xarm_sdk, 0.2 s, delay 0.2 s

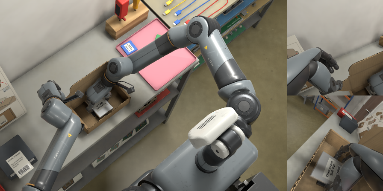R 509 0 24, 0 -1 -100, 13 99 -1, 44, tips 17 4 121, 27 84 119, 6 45 63, -14 43 56. L 565 127 204, 0 -34 -94, -100 -1 0, 29, tips 16 -24 123, 26 -70 125, 6 -70 124, -13 -41 67. Camera 49 386 1544, 22 -33 -92, -66 -74 11
right.set_servo_cartesian([509.5, -0.3, 23.6, -179.5, 0.0, 172.6])
right.set_gripper_position(390)
right.move_thumb(16.9, 4.1, 121.4)
right.move_index(27.1, 84.4, 119.2)
right.move_middle(5.6, 44.9, 63.2)
right.move_ring(-13.6, 42.9, 56.1)
left.set_servo_cartesian([565.1, 127.2, 203.5, 179.9, -20.1, -89.5])
left.set_gripper_position(260)
left.move_thumb(16.3, -24.1, 123.1)
left.move_index(25.6, -69.9, 124.6)
left.move_middle(5.6, -70.1, 124.4)
left.move_ring(-13.1, -40.6, 67.2)

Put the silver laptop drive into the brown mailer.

right.set_servo_cartesian([508.7, 0.0, 42.5, -179.6, -0.1, 172.6])
right.set_gripper_position(414)
right.move_thumb(16.8, 2.2, 123.3)
right.move_index(27.3, 87.4, 123.9)
right.move_middle(5.6, 45.0, 63.2)
right.move_ring(-13.4, 43.0, 56.1)
left.set_servo_cartesian([565.1, 127.0, 203.6, 179.9, -20.1, -89.5])
left.set_gripper_position(262)
left.move_thumb(16.4, -24.3, 123.6)
left.move_index(25.5, -69.8, 124.7)
left.move_middle(5.6, -70.0, 124.2)
left.move_ring(-13.1, -40.6, 67.1)
